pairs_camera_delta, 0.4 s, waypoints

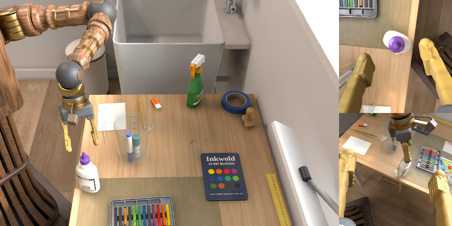R -460 -43 981, 79 14 59, 31 74 -60, 100. L -254 86 1139, 6 90 42, -93 21 -31, 64. Camera 1062, 3 -72 -69

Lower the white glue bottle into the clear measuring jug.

R: position x=+0 y=+0 z=+0 | L: position x=+1 y=+47 z=+30 rotation rx=+0.2 ry=+3.7 rz=+0.5
